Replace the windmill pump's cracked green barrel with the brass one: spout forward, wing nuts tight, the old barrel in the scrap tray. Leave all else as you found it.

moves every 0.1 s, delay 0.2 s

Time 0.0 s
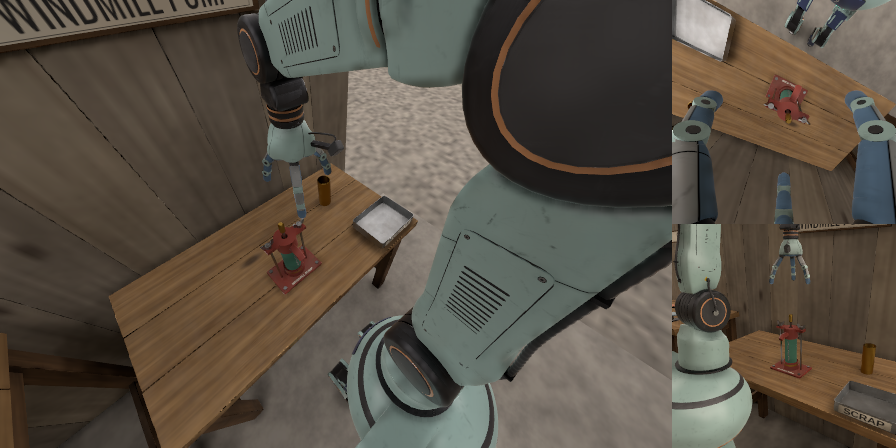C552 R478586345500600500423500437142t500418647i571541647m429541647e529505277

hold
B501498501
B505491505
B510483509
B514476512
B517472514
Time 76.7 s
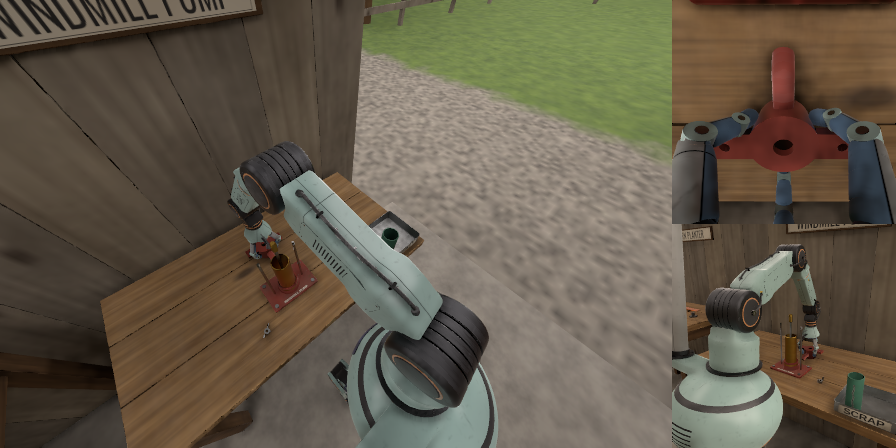C552 R428690369500600500401500484066t500458647i535520647m464521647e473566327

Rt500529491i469483486m532482486
Rt500529490i465480483m536480483
R500499500
R499489499m535479483
R498477498
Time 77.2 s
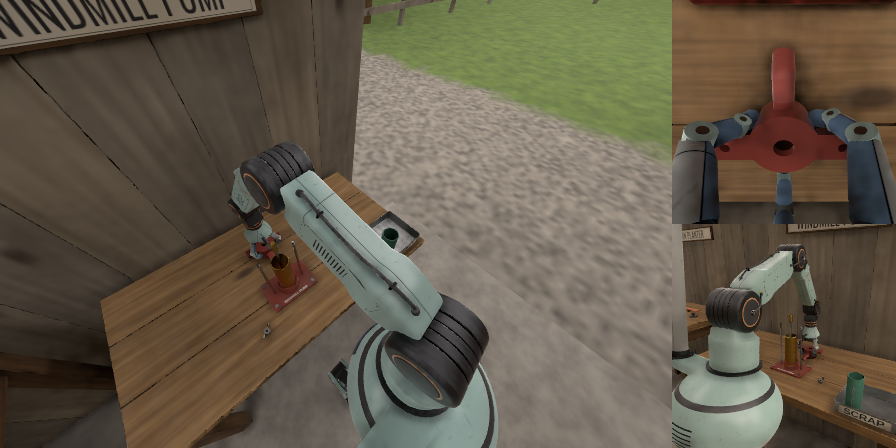C552 R428690369500600500401500484062t500461646i533519647m465521647e473566327

R496462495i466481483
R494453490
R493447486
R493446484
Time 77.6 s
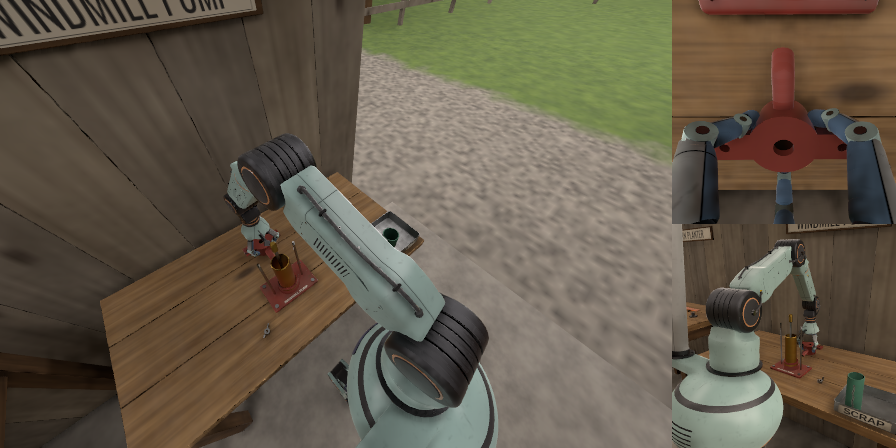C552 R428682367500600500401500484062t500461646i533519647m465521647e475559325

R495448482
R497451482
R499450480
R502451479
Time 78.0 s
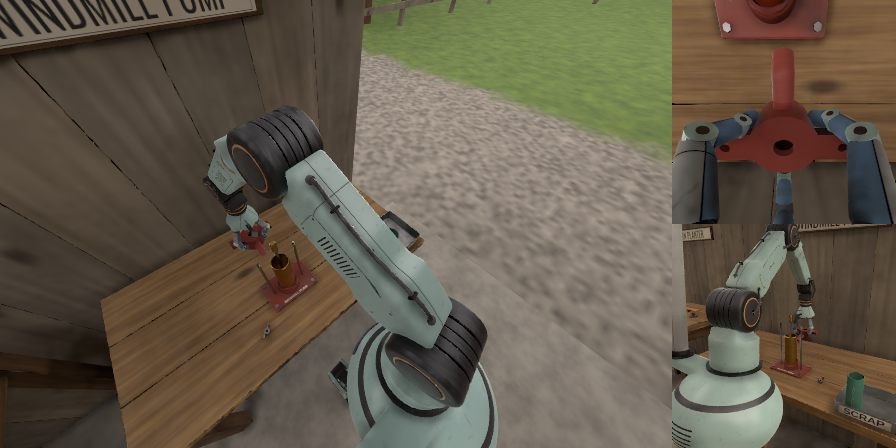C552 R425660361500600501401500484062t500461646i533519647m465521647e479545317

R506451478
R510452478
R515455478
R520456476
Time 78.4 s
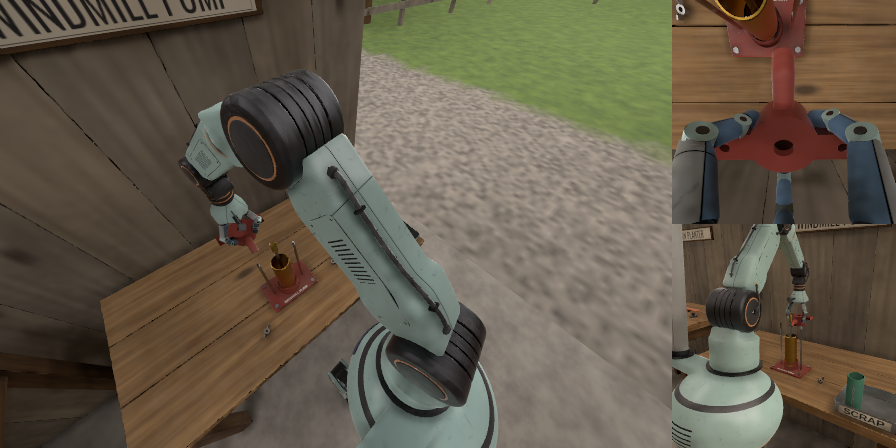C552 R426639352500600501401500484062t500461646i533519647m465521647e486531308

R527460476
R532466478
R537473480i465482483m535480483
R541480482
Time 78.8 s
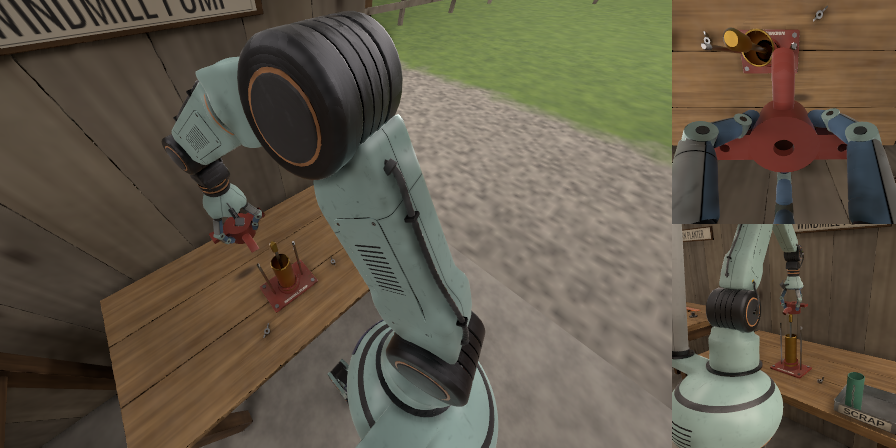C552 R434622342500600501401500484062t500461646i533519647m465521647e498519298

R539488485
R532496490
R519503495
R509507498
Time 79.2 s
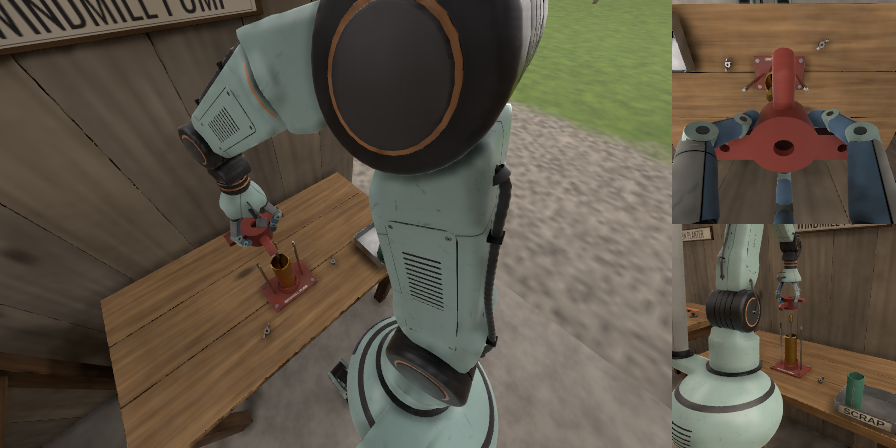C552 R451613334499600501401500484062t500461646i533519647m465521647e513510288

R502505500
R501501500
hold
hold
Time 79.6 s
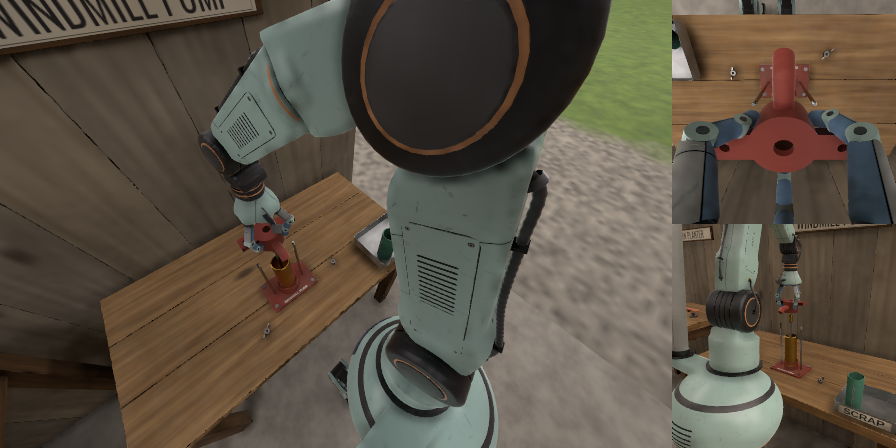C552 R456616332500600500401500484062t500461646i533519647m465521647e516509287

R500501499
R500505498
R500508499
R500511499499500500500
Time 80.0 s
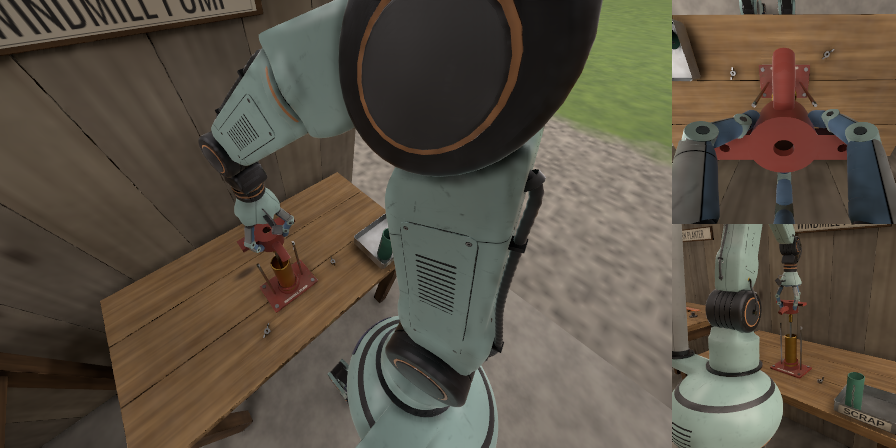C552 R456617332500600500401500484062t500461646i533520647m465521647e515509287

R500518500
R500525500
R500530500
R500531500
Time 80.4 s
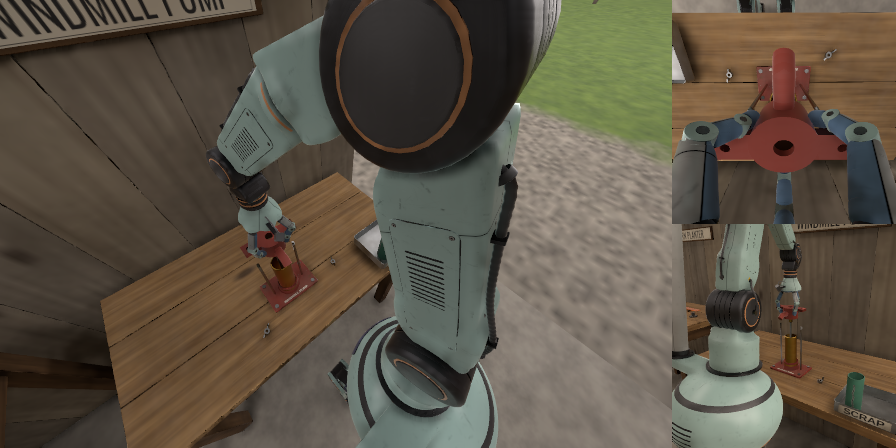C552 R456624332500600499401500484062t500461646i533520647m465521647e513510289

R501526499
R501519499
R501511500
R500504500i465482483m536481483
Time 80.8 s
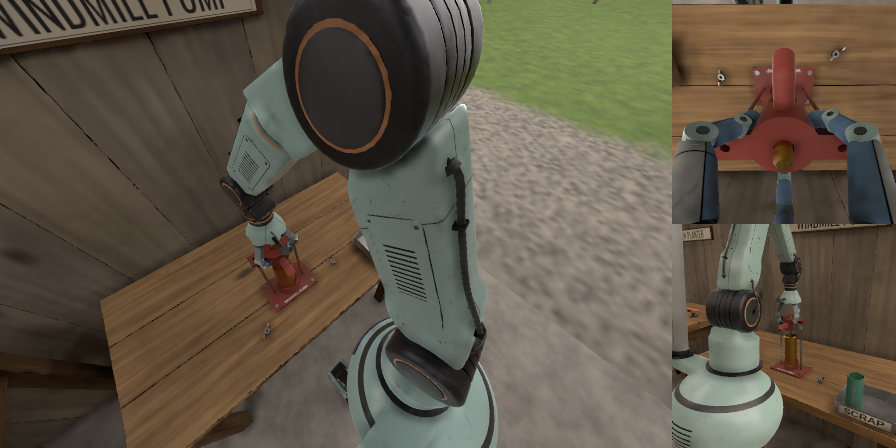C552 R456637332500600499401500484062t500461646i533520647m465521647e506514294

hold
hold
R500498500
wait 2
R501500500500499500500
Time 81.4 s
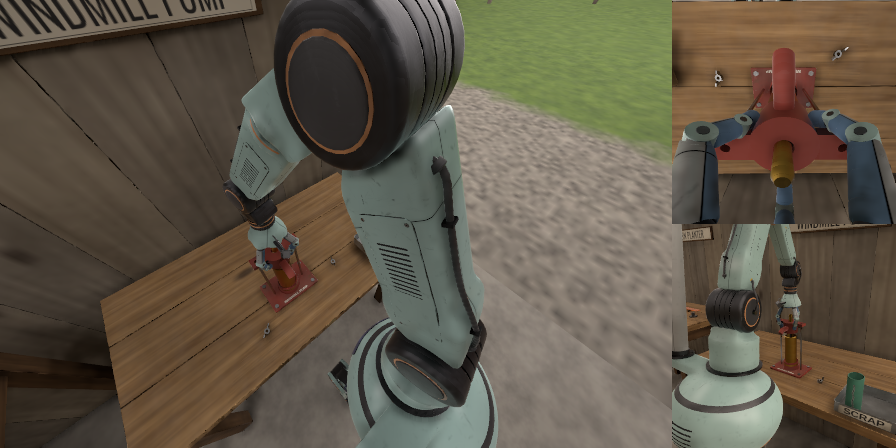C552 R456640332500600500401500484062t500462646i533520647m465521647e505515296

R501502500
R501503500
R500503500
R500504500
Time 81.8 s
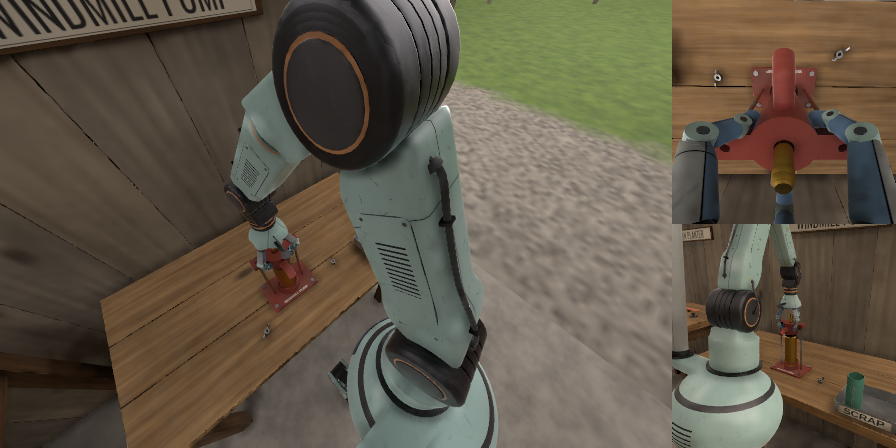C552 R456641332500600500401500483062t500462646i533520647m465521647e504515296

R500503500
R501502500
R502501501
R501501501
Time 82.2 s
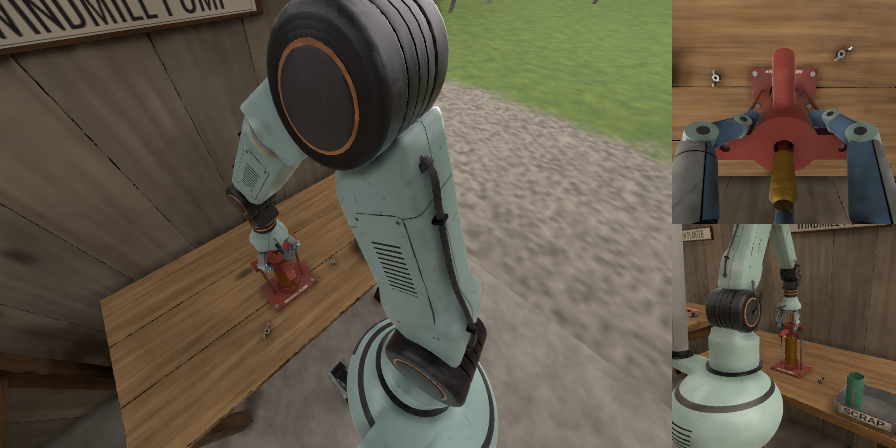C552 R456643332500600500401500483062t500462646i533520647m465521647e503516297

R499500501
R498500500
R498500498
R499500497
R501499498
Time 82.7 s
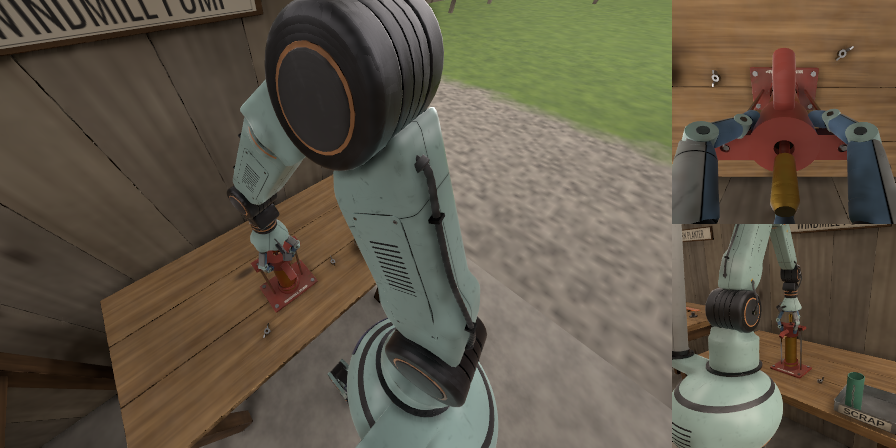C552 R456644332500600500401500483062t500462646i533520647m465521646e502517298

R502499499
R502499500
R502499501
R501499502
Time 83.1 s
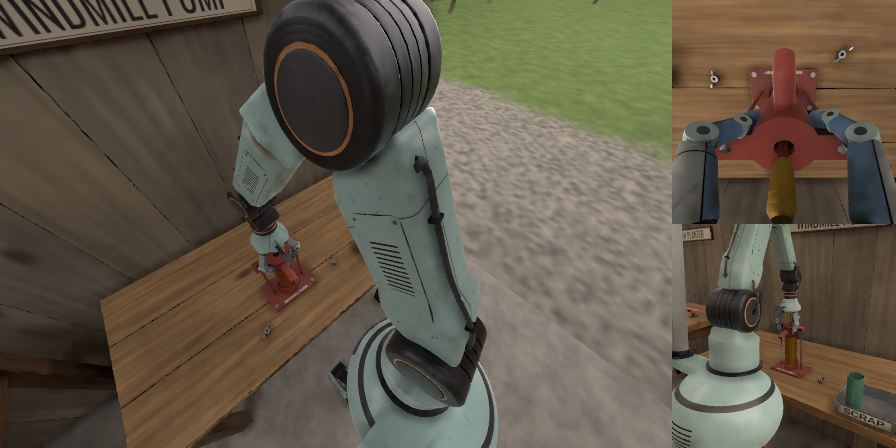C552 R456645332500600500401500483062t500462646i533520647m465522647e502517298

R500500501
R499501500i465483483
R499502499
R500502499
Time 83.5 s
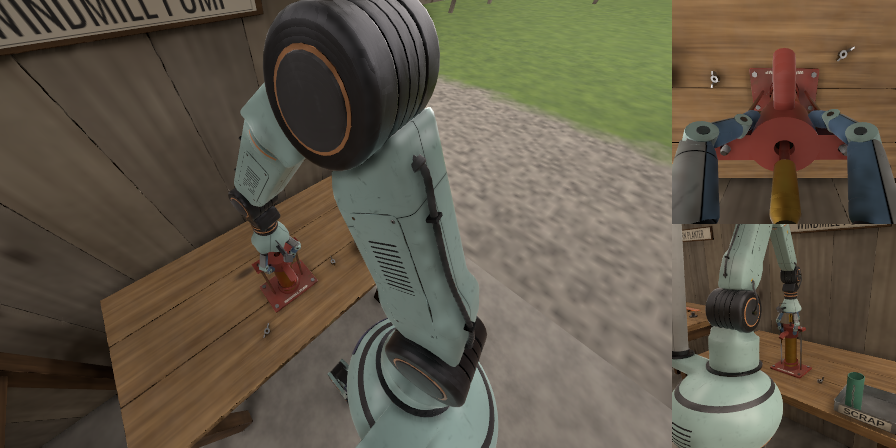C552 R457646332500600500401500483062t500462646i533520647m465522647e502517298

R500502500
R500502500
R500503500
R500504500
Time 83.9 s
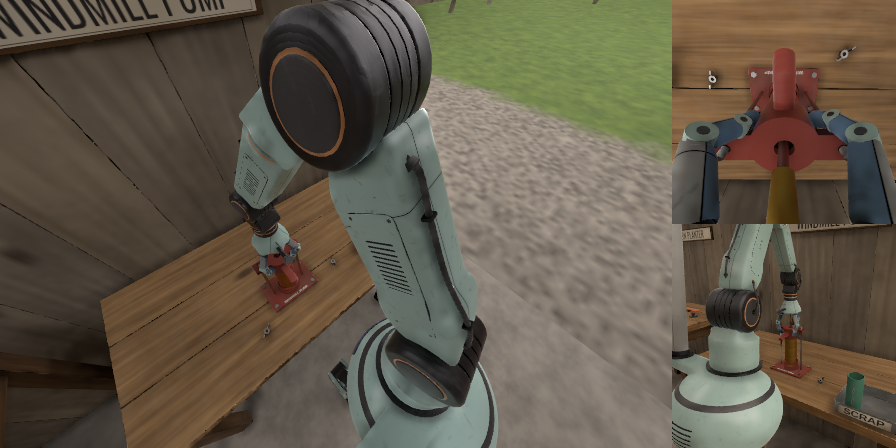C552 R456647332500600500401500483062t500462646i533520647m465522647e501518299

R500498500
hold
hold
hold
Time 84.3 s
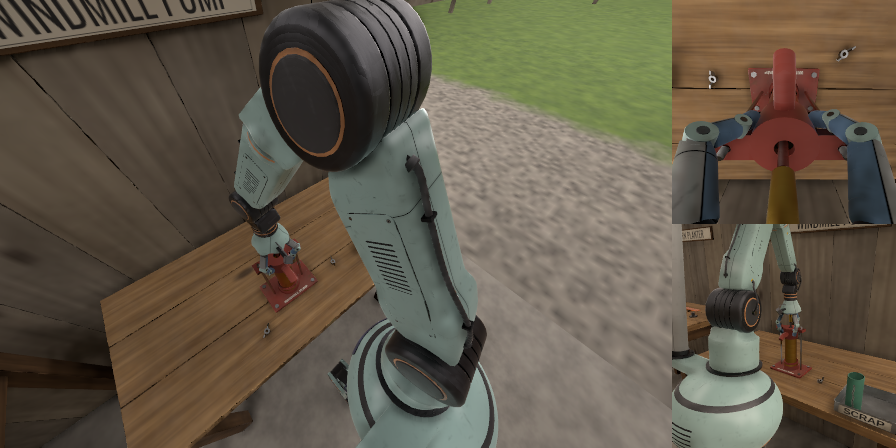C552 R456647332500600500401500483062t500462646i533520646m465522647e501518299

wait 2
R500500500t500517495i477489492m523488493
Rt500503499i496498499m504498499
Rt500498500i501501500m499501500
R500498500t500496500i503502500m497502500
R500489500t500492500i507504500m494503500
R500479500t500489500i510505500m491504500
R500475500i508504500m495502500
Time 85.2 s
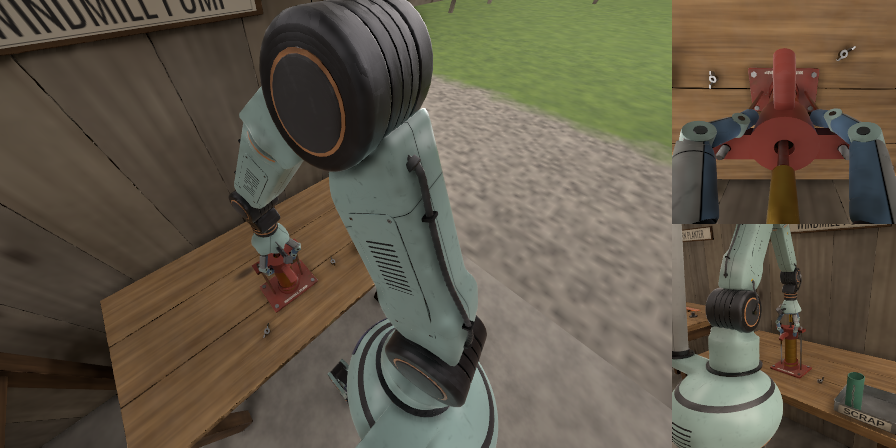C552 R456646332500600500401500483069t500459646i535522647m462523647e501518299

R500478500500499500500t500496500i505502500m498500500
R500487500i501500500
R500496500500500500500t500501500
Ri499499500
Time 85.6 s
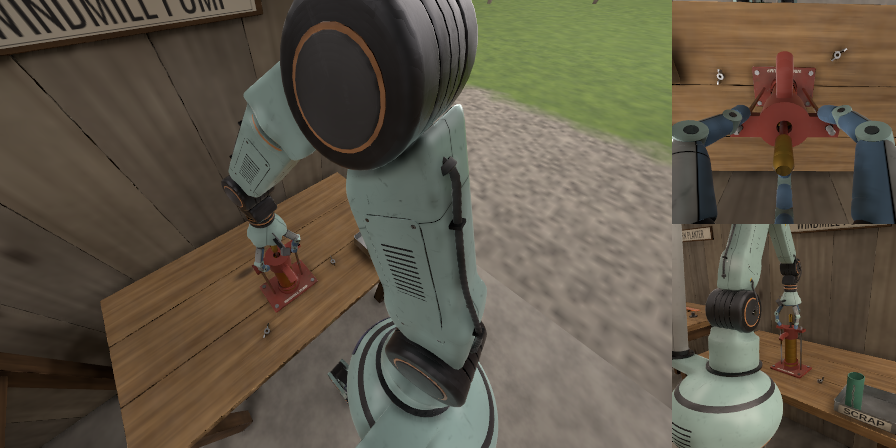C552 R456637332500600500402500482086t500449646i544526647m456526647e506514295

hold
R499499498t500506500i495497500m505497500
R496494490500502500500t500512500i490494500m510494500
R493488479500504500500t500512500i490494500m510494500
R489487465500505500500t500512500i490494500m510494500
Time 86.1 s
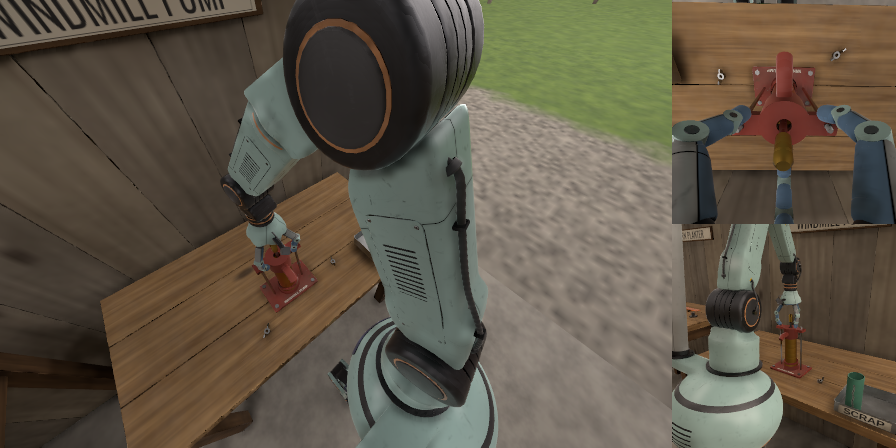C552 R456636332500600500402500483083t500451646i543525647m457525647e506514294

R485490453500505500500t500501500i498499499m502499499
R484503450500505500500t500507498i490494497m510494497
R484518453499506500500t500504500i496497500m504497500
R487533460499506500500t500504501i497498501m503498501
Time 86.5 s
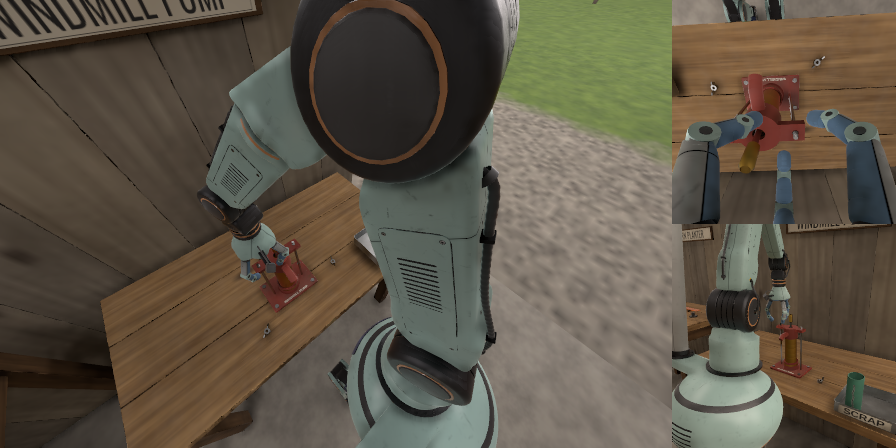C552 R451632317500600500401500489057t500464646i532519647m468519647e509511287

R489542468499506500500t500499501i500500501m500500501
R492549476499506500500t500511497i485492495m515492495
R494553481499506501500t500501500i499500500m501500500
R496554487500506501500t500509498i490494497m510494497
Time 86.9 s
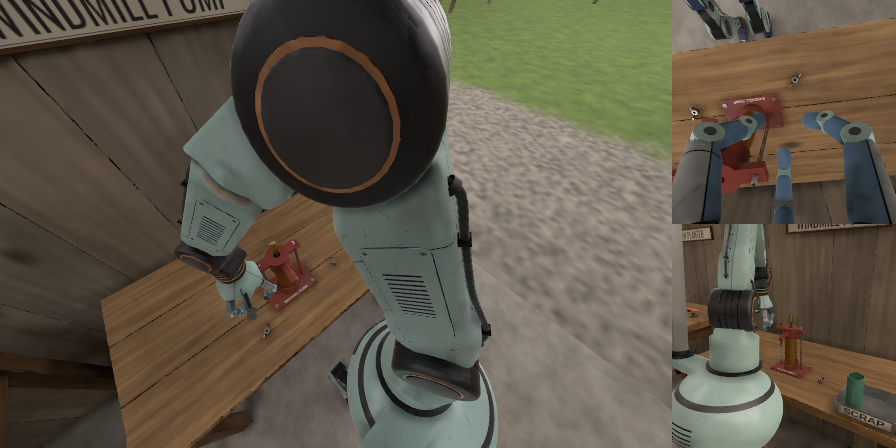C552 R446644300501600501400501498049t500468647i528516647m472516647e499514286

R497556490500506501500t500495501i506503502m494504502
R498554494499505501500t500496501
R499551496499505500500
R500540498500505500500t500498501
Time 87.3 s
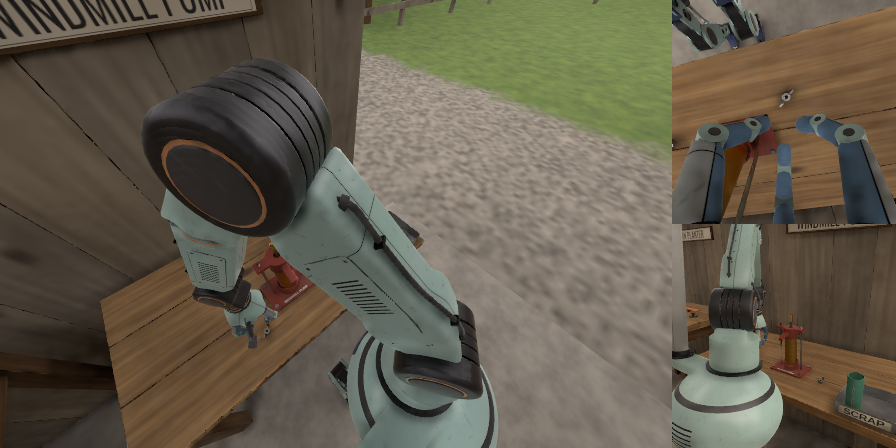C552 R443667294500600500400500507032t500474645i520512645m480512645e481526288

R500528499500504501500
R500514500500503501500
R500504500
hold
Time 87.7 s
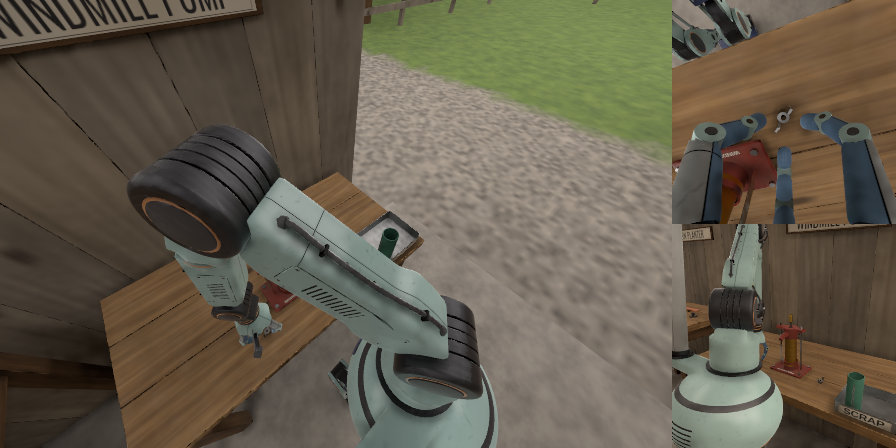C552 R443685292500600500401500514045t500469647i526515646m474516646e468539291

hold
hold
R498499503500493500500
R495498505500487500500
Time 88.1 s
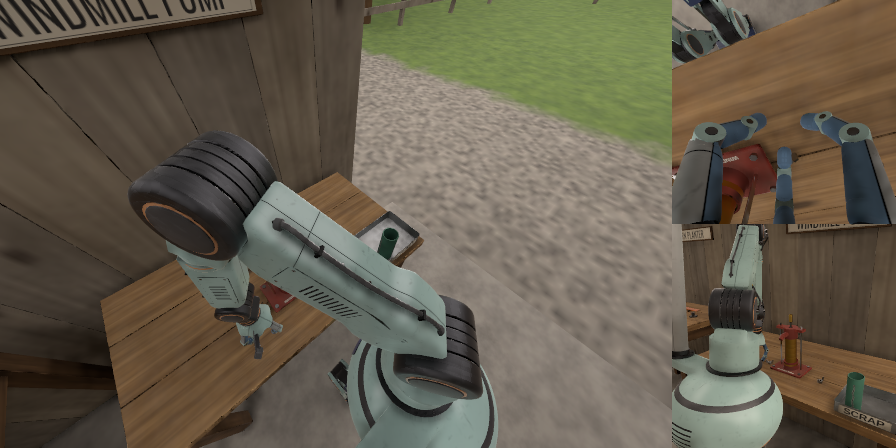C552 R443686292500600500401500516045t500469647i526515646m474516646e468540291

R492497506500485500500
R490496507501484500500
R489496509501484500500
R487495511500483500500
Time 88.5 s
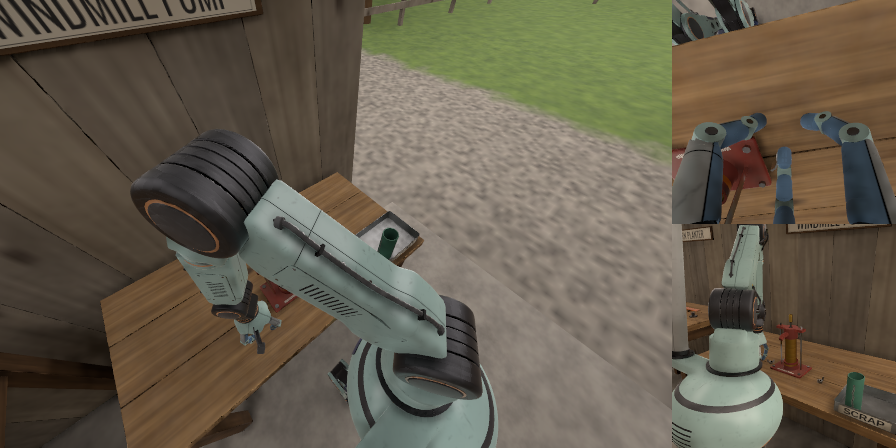C552 R441685294500600500400500500045t500469647i526515646m474516646e468540292

R485496512500482500500
R485497512500481500500
R487500511500481500500
R488501509500482500500
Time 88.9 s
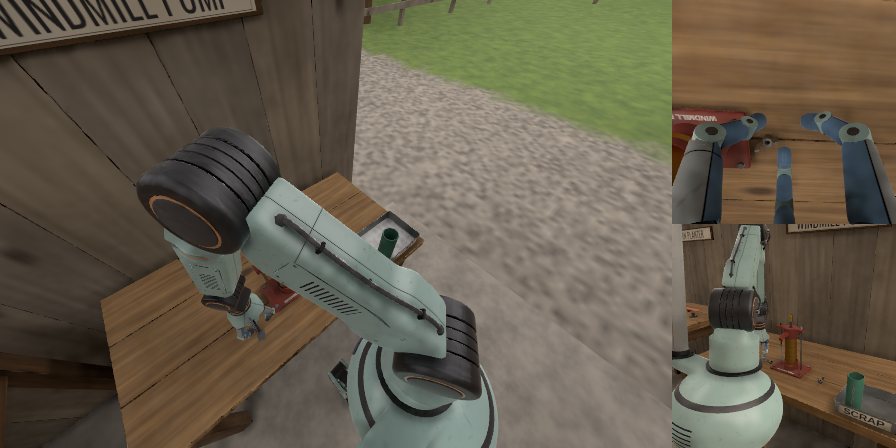C552 R436684298500600500403500475045t500469647i526515646m474516646e468541293

R491503507500483500500
R494504505500484500500
R497506503501485500500
R498506502501486500500
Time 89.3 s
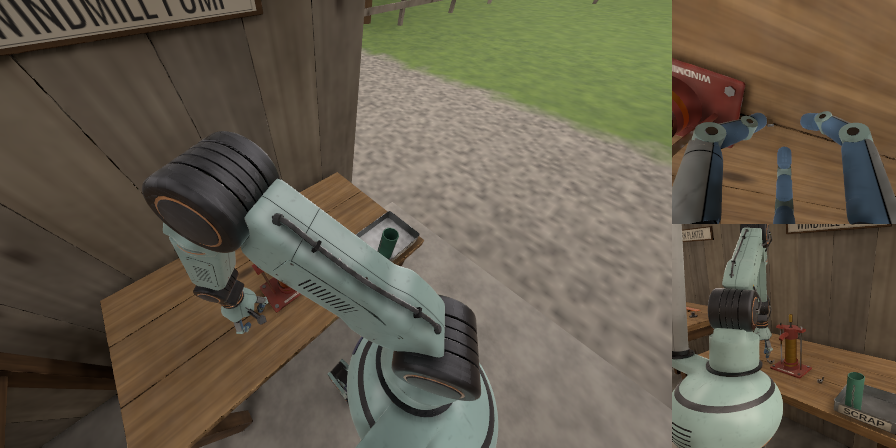C552 R431684302500600500414500450045t500469647i526515646m474516646e467543295

R499503500500491500500
R500501500
hold
hold
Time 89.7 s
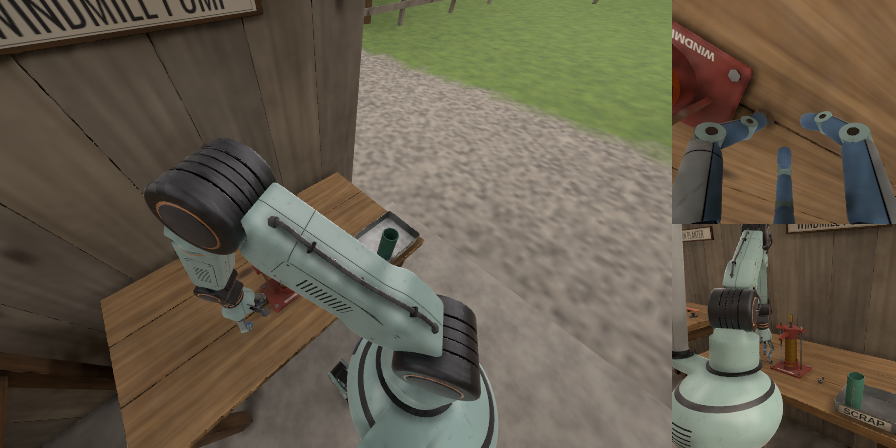C552 R430686303500600500425500434045t500469647i526515646m474516646e466545296

R497500505
R495501509
R496507507
R498513502
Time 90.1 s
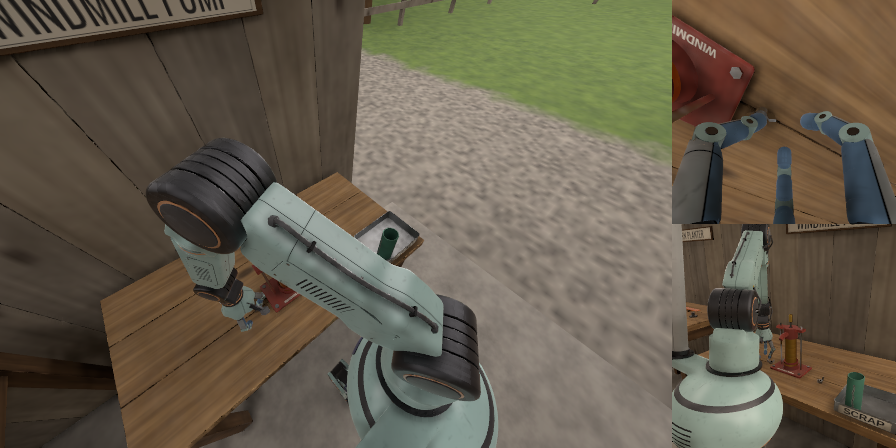C552 R429686305500600500425500434045t500469647i526515646m474516646e465545296

R499514500500500501500
R500511499
R497506496
R493503493
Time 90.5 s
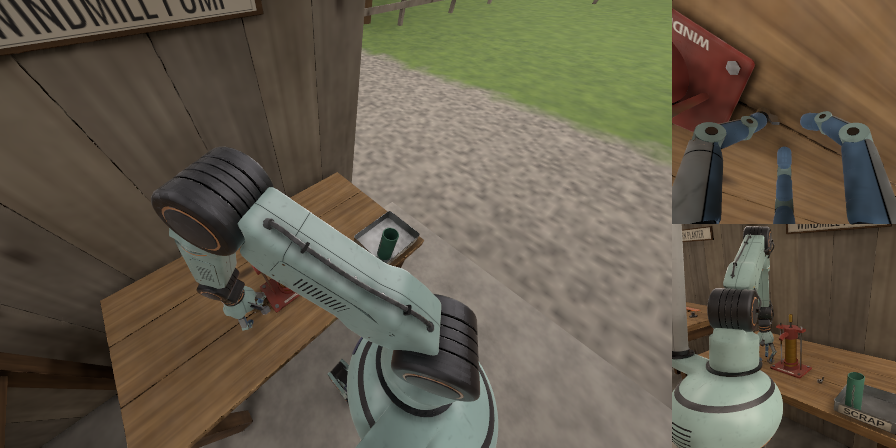C552 R428691306500600500425500434045t500469647i526515646m474516646e464549298

R491503491
R491504491t500503500
R492504491t500504500
R492504490t500505499
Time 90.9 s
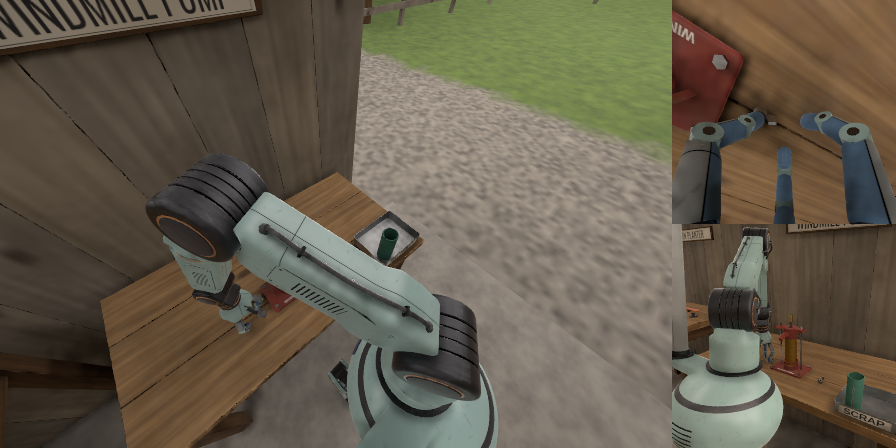C552 R425691303500600501425501434047t500466647i526515646m474516646e462550296

R491504490t500506499
R491503490
R491503491t500506499
R492503492
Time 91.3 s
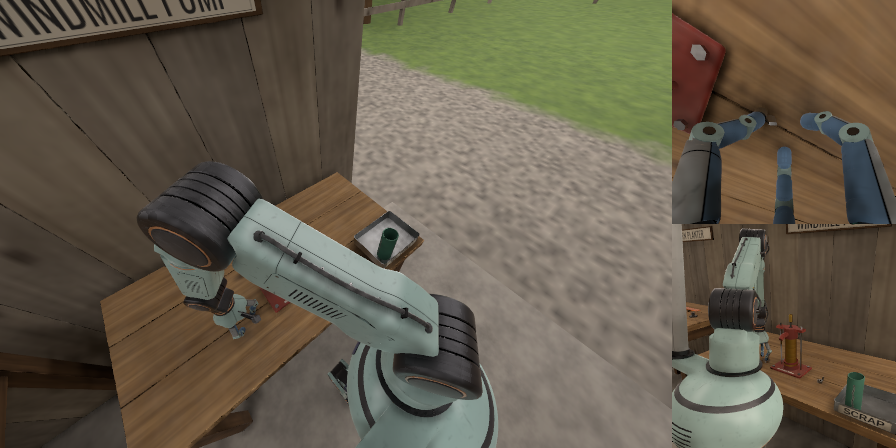C552 R422691300501600501425501434046t500467647i526515646m474516646e460551293

R496500496t500505500
R499496499
R501489501t500501500
R501483501t500497500
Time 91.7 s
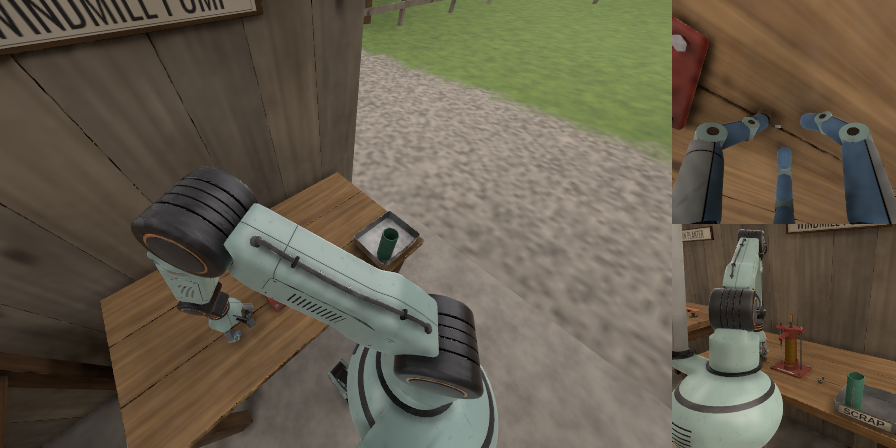C552 R420691298500600500425500434043t500472646i526515646m474516646e460552292

R501488500
R500496500
hold
hold
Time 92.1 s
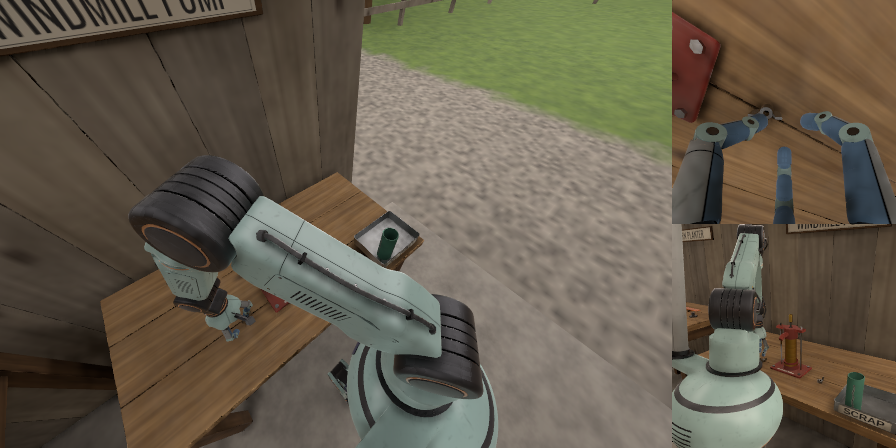C552 R420686298500600500425500434044t500470646i526515646m474516646e462548291

R501499501500506500500
R501498501500511500500
R502498502500513500500
R503498502500514500500
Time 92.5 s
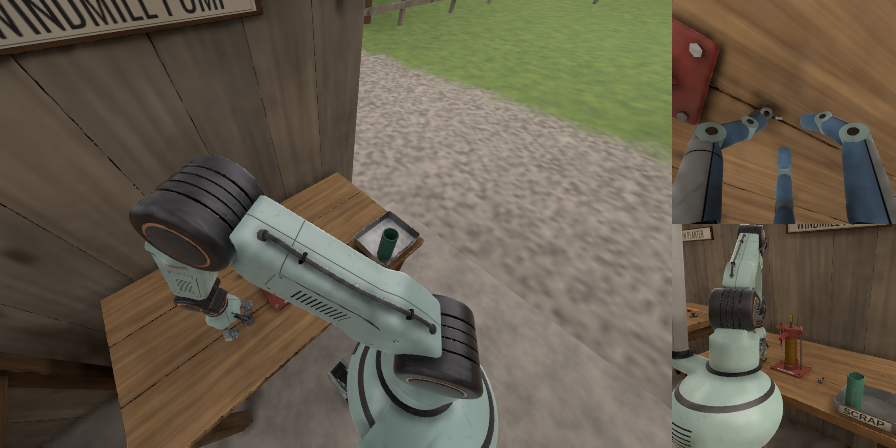C552 R421686298500600500421500439045t500469646i526515646m474516646e462547291

R503498503500514500500
R503497503500515500500
R504497503500516500500
R504497504500516500500
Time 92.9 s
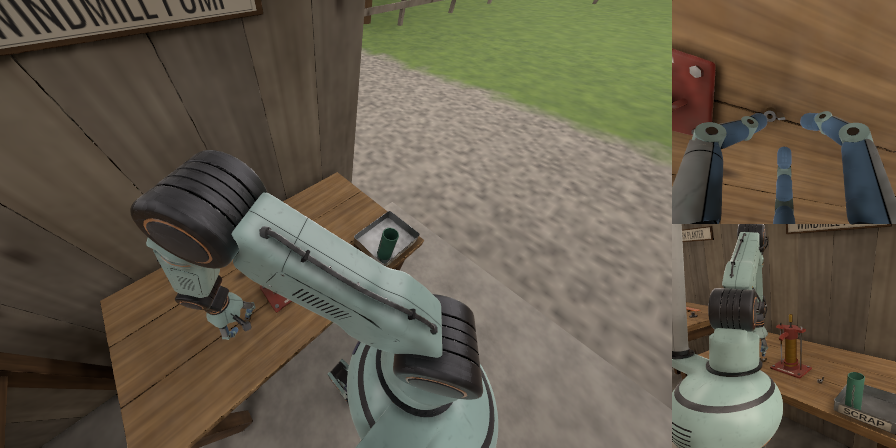C552 R422685299500600500410500456045t500469646i526515646m474516646e463546292

R504497504500516500500
R504498504500516500500
R504499503500517500500
R504500503500517500500
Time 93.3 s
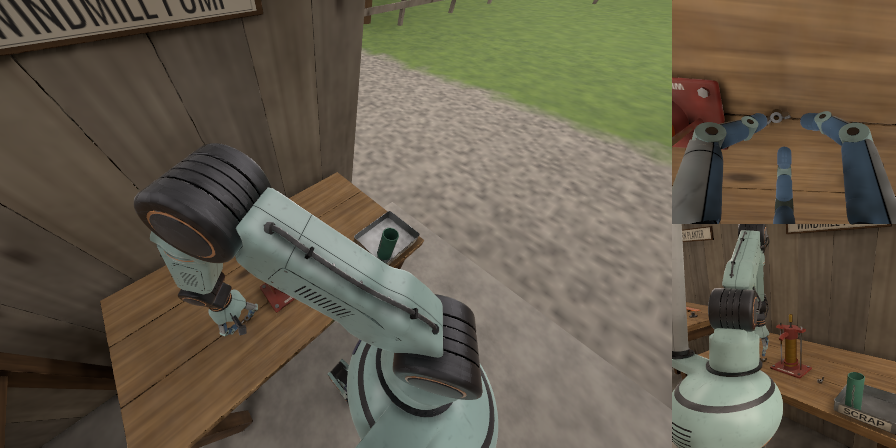C552 R423684301499600500402500479045t500469646i526515646m474516646e465545293

R504500503500517500500
R503501503500517500500
R502501502500517500500
R502502502500516499500
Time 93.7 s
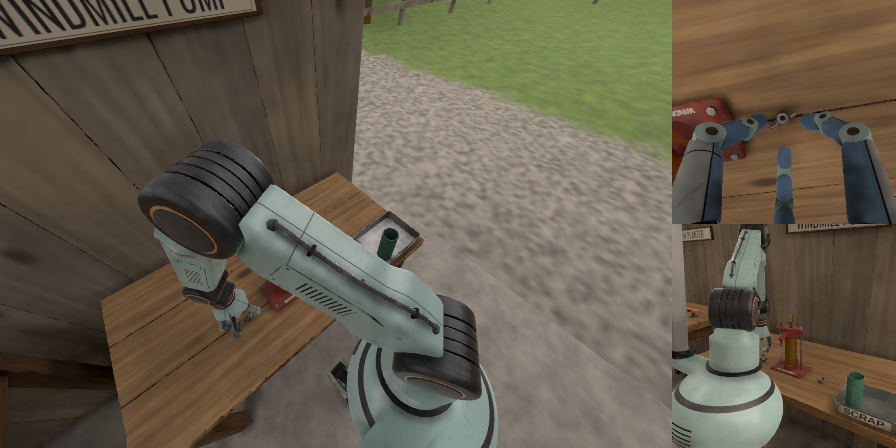C552 R425683302500600500400500505045t500469646i526515646m474516646e465544294

R502503501500516500500
R501504501499515500500
R501504501499514500500
R500504501500514500500
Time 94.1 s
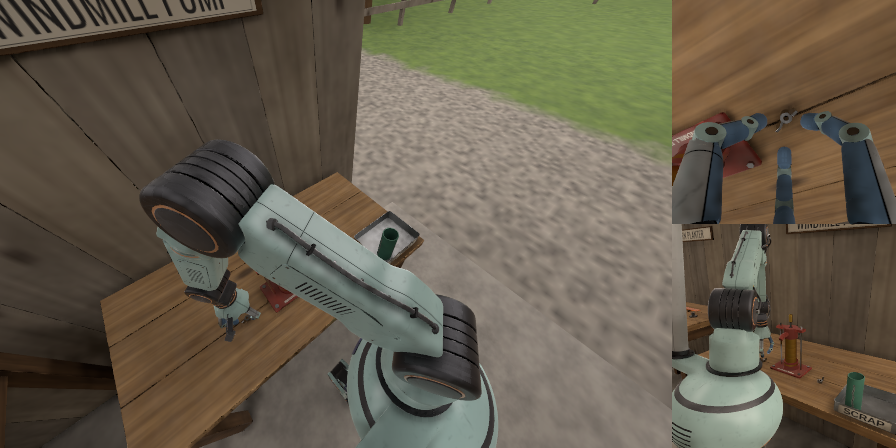C552 R426685303500600500404500530045t500469646i526515646m474516646e465545294

R500503500500513500500
R500502499500512500500
R500501500500508500500
hold
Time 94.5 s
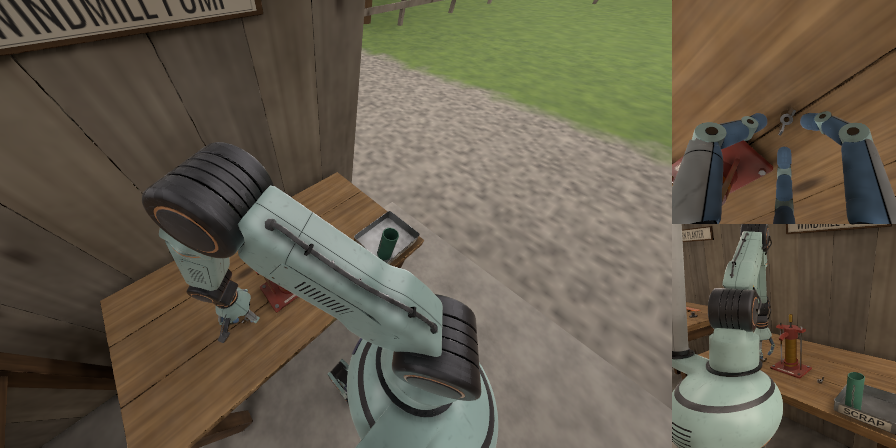C552 R426686303500600500412500548045t500469646i526515646m474516646e465546295

R500500500
hold
R500502500500499500500t500505500i496498500m504497500
R498509500500494500500t500511500i490495500m509494500
R497516499500490500500t500511500i490495500m509494500
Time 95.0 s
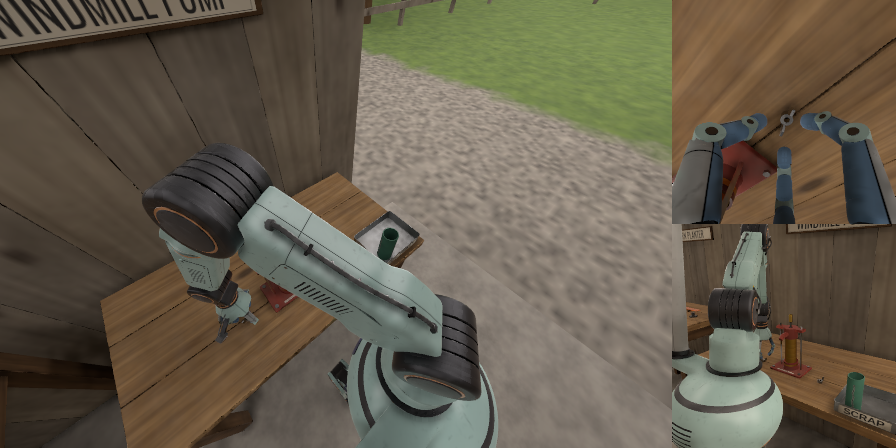C552 R426686303500600500415500552045t500470646i526515646m474516646e464546295

R497519499501492500500t500512500i490494500m510494500
R498517500i493496500m507496500
R500511500500499500500t500503498i496497498m504498498
Rt500506497i492495496m508495496
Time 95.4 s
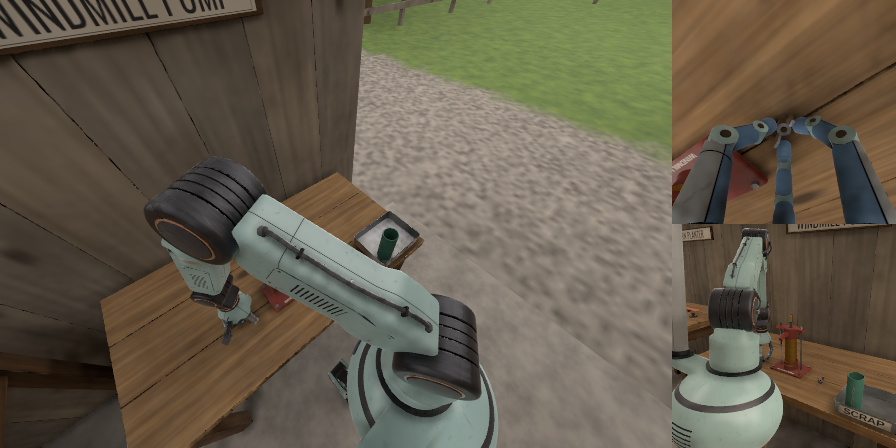C552 R425693303500600501410500543020t500483647i516509646m484509646e462551295

Rt500510495i488492493m512493493
Rt500509496i489493494m510493494
Rt500509496m509494495
hold
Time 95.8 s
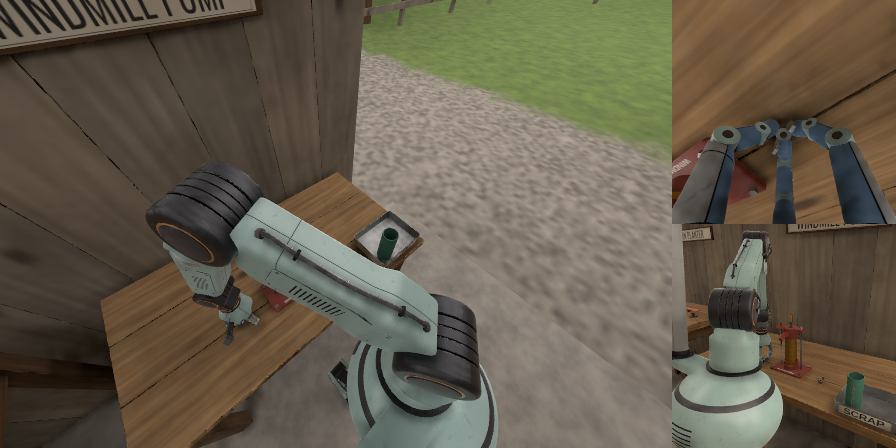C552 R425694303500600500409500543013t500485645i512508645m488508645e460553296

hold
R500488500500499500500
R501474501500498500500
R503459503500496500500
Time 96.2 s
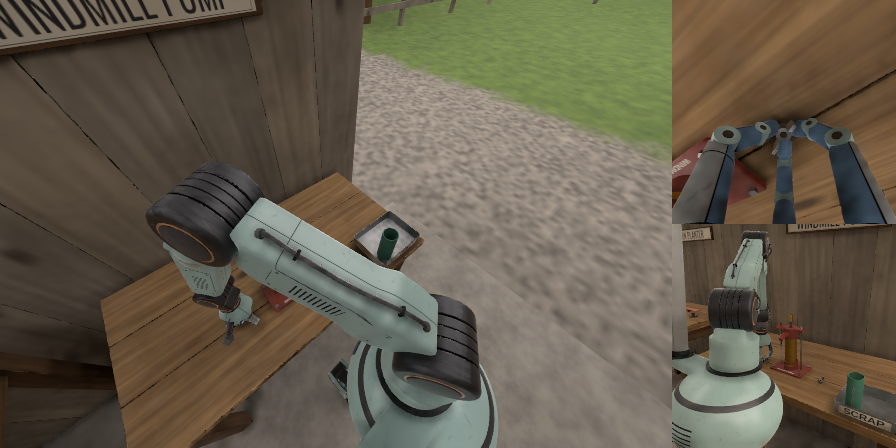C552 R425694303500600500409500542013t500485645i512508645m488507645e460553296

R505451505500495500500t500509496i491492495m508494496
R506445506500494500500
R507445508500493500500
R509445510500493500500
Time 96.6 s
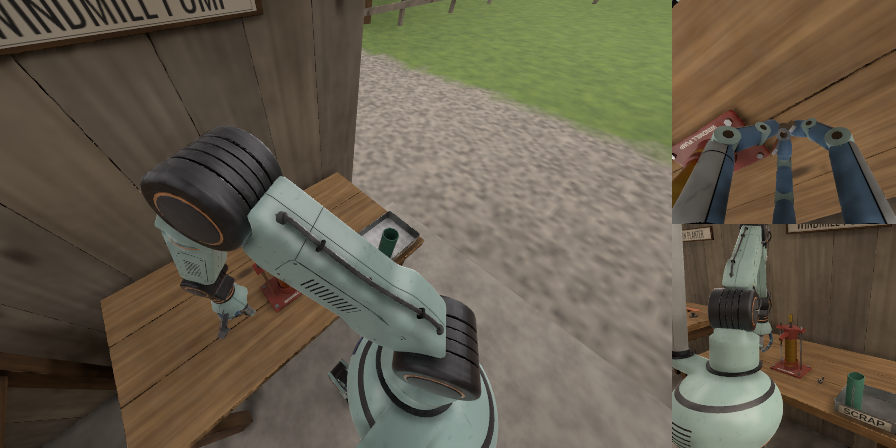C552 R426676304500600500407500537013t500485645i512508645m488507645e468541294

R511446511500493499500
R513448513500492499500
R515449516500492499500
R519453520500493499500
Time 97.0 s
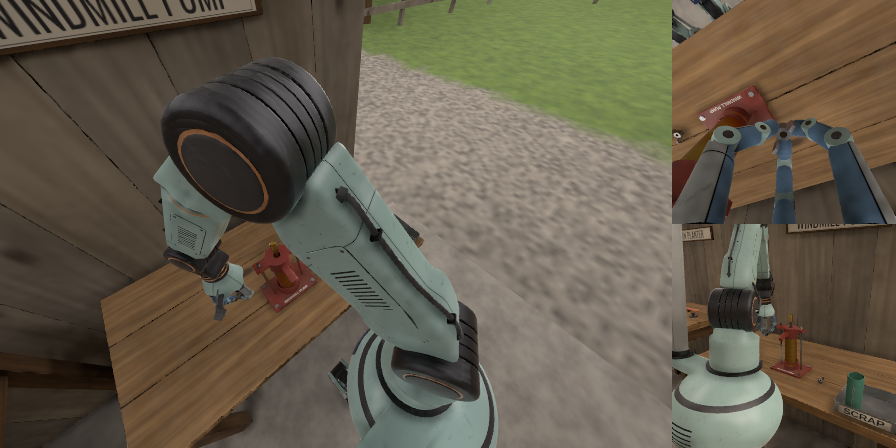C552 R431652308500600500403499526013t500485646i512507645m488507645e483525292

R522457523500493499500
R523470524500494499500i491492494m507493495
R521482523500494500500
R514497516500496500500
